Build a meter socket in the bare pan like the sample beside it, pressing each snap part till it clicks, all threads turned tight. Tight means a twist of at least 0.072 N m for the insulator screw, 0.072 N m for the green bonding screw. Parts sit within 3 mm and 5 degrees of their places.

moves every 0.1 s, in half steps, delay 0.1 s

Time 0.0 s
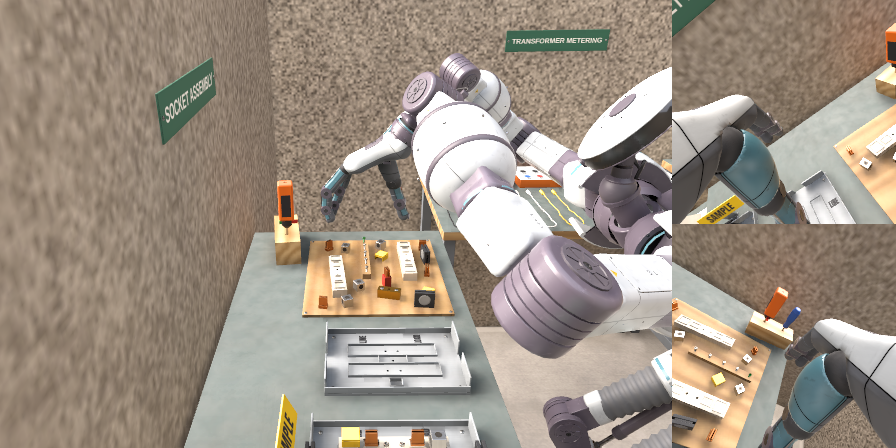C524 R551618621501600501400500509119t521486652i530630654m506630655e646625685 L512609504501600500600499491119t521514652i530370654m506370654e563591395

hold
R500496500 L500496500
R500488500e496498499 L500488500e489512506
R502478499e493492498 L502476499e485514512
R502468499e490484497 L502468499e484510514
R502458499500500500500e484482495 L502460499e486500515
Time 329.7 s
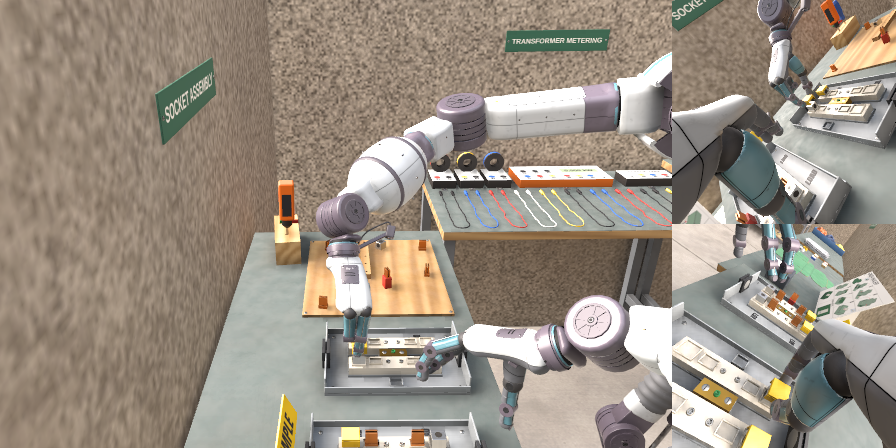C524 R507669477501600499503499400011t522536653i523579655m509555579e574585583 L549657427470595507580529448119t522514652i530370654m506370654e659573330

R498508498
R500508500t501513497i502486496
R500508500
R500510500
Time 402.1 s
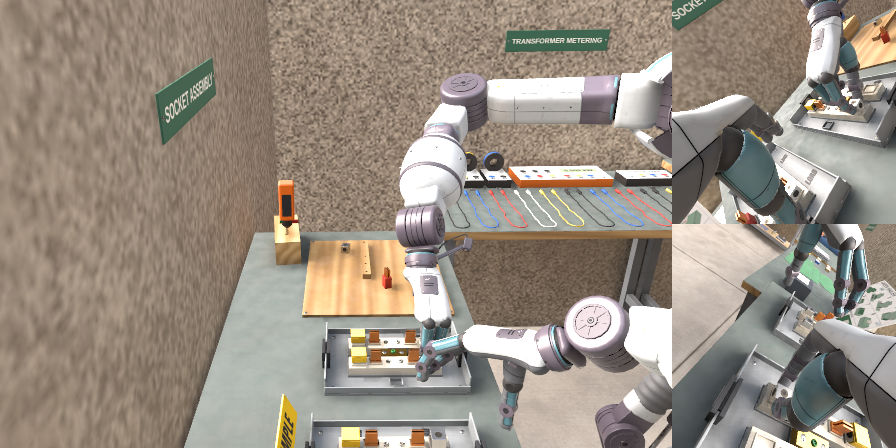C524 R544674476499600498496498400006t521538653i524573655m509556579e579576600 L549657427470595507580529448119t521514652i530370654m506370654e659573330

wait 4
R500502502
hold
hold
R500500502t502519494i503481493
R500498502t500499500i500499500
R500494502i500501500
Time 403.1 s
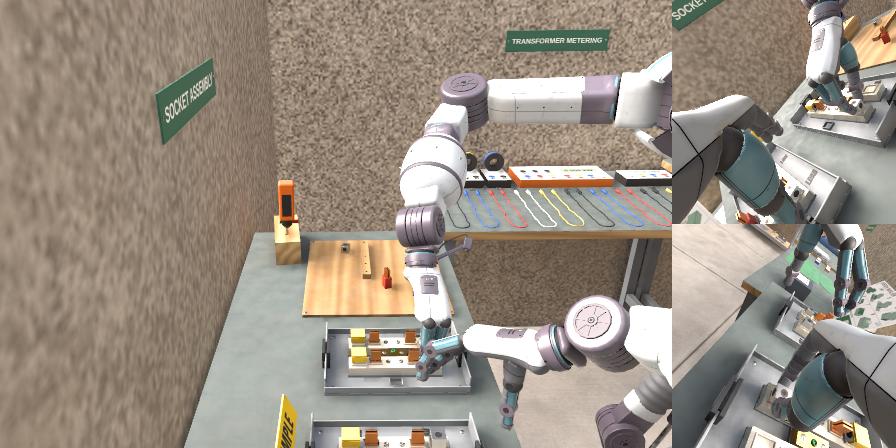C524 R544674476499600498496498400007t521538653i524574655m509556579e579576600 L549657427470595507580529448119t521514652i530370654m506370654e659572330

R500490502t500499500
R500482500
R500474500t500499500i500499499
R498454502500502500500t500495500i499503499m500500501
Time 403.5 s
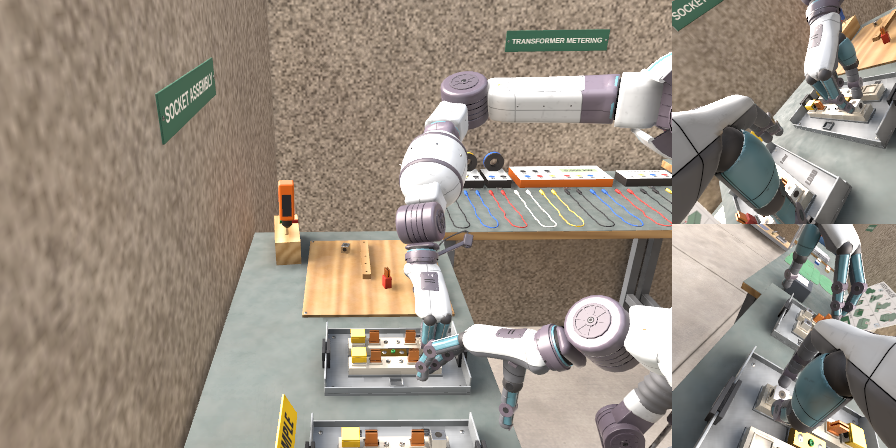C524 R544670476499600498496498400009t521536653i524575655m509556579e579574601 L549657427469595507580529448119t521514652i530370654m506370654e659572330

R496442513500508500500t501493500i499509500m500501504e505454517
R488450545500520500500t501496500m500499508e517442540
R478474581500532500500m500499505e532446563
R472492605500538500500m500499508e540458574
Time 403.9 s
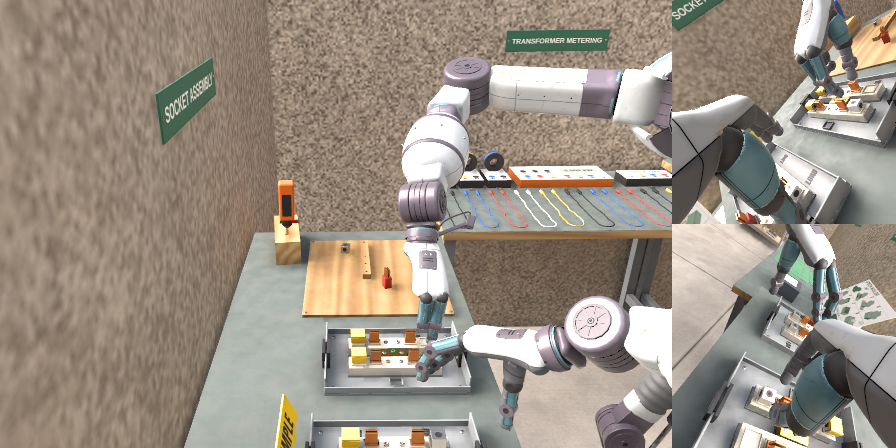C524 R542661484499600498484498401018t521531653i523584655m509555586e583564608 L549657426469595507580529448119t521514652i530370654m506370654e659572330

R469498611500540500500m500499506e543464571
R469502609500540498500m500499505e545470569
R469498607500540498500i499500500m499500503e546474565
R471502607502540498500
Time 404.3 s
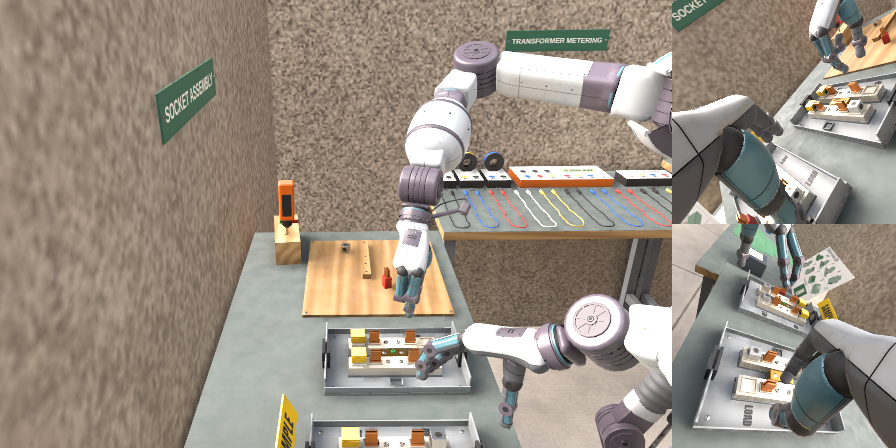C524 R536661506499600498457498410018t521531653i523584655m509554591e592558622 L549657427470595507580529448119t521514652i530370654m506370654e659573330

R471500607502540500500
R469500607502540500500m500500501
R469500609500540500500e551506558
R469500607500540500500e553506557
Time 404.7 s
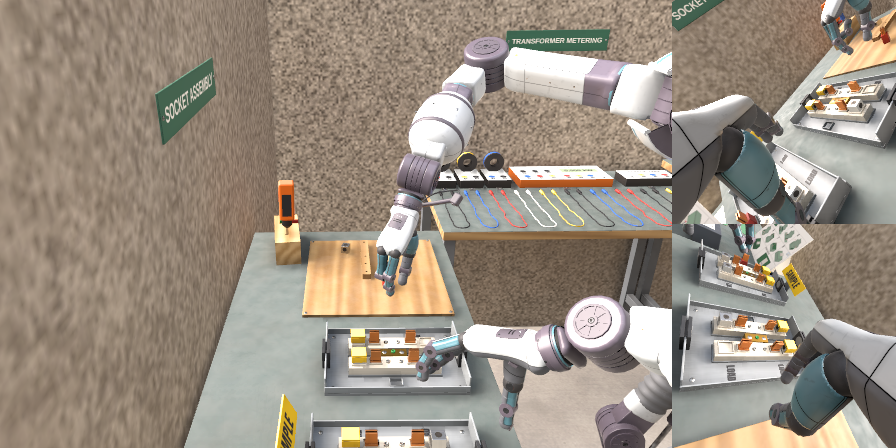C524 R531661525499600499437499422018t521531653i523584655m508554593e599558632 L549657427469595507580529448119t521514652i530370654m506370654e659573330

R469500607502540502500e552508554
R471500607502540500500e549514548
R471498607502540500500e549512544
R471500607500540500500e546512539
